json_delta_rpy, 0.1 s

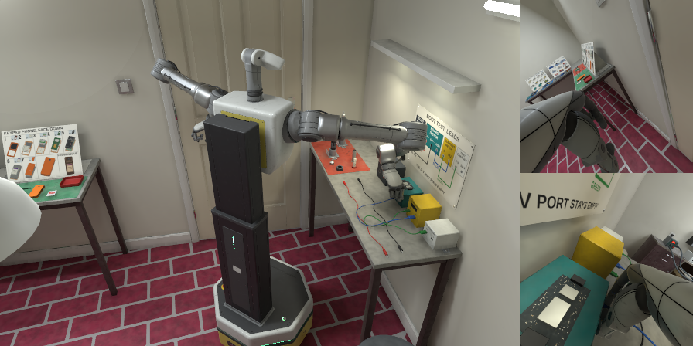R 414 -530 837, 4 -10 -99, -77 -64 3, 0, tips 18 40 121, 19 62 122, 7 49 67, -11 47 61. L 203 499 982, 4 9 -100, 58 -81 -5, 15, tips 16 -29 122, 18 -73 124, 7 -47 80, -11 -43 71. Base. Camera -1066 -830 1894, 68 50 -53, 57 -82 -5

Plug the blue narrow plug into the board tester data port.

{"right": {"position": {"x": -1.6, "y": 1.3, "z": -0.1}}, "left": {"grip": 0.14}}
